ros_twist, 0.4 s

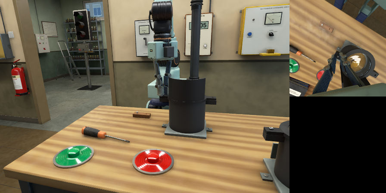R 402 68 154, 0 0 -100, -73 68 0, 16. Camera 1094 252 341, -90 -34 -28, -34 94 -4

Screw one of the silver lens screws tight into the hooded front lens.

twist: {linear: {x: 0.000, y: -0.003, z: 0.000}, angular: {x: 0.00, y: 0.02, z: 0.55}}
gripper: {position: 0.016}
